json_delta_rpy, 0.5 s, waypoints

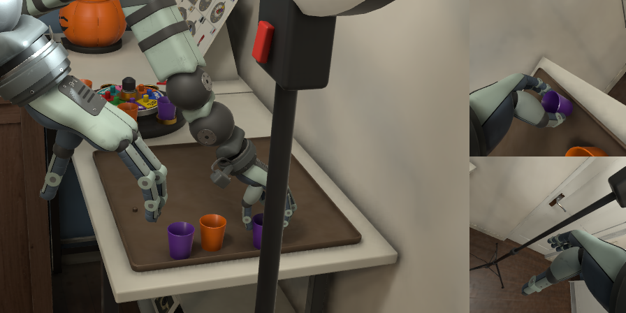R 426 -367 356, 0 0 -100, 100 0 0, 81, tips 13 -10 103, 18 89 104, 3 90 105, -11 90 102. L 572 129 48, 1 0 -100, -96 -27 0, 39, tips 13 -12 105, 20 -62 106, 5 -65 105, -8 -34 55. Base. Camera 583 -974 707, -6 90 -44, 99 9 6

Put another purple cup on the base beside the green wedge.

{"right": {"position": {"x": 0.1, "y": 0.5, "z": 0.1}}, "left": {"position": {"x": 0.0, "y": 0.1, "z": 0.0}, "rotation": {"roll": 0.4, "pitch": 0.5, "yaw": 0.5}, "grip": 0.26, "thumb": {"thumb_x": 0.9, "thumb_y": -6.9, "thumb_z": -1.0}, "index": {"index_x": 0.0, "index_y": 2.0, "index_z": -1.0}, "middle": {"middle_x": 0.0, "middle_y": 4.2, "middle_z": -1.2}, "ring": {"ring_x": 0.0, "ring_y": 0.0, "ring_z": -3.0}}, "base": {"forward": -0.1, "left": 0.2, "turn_left": 0.0}}
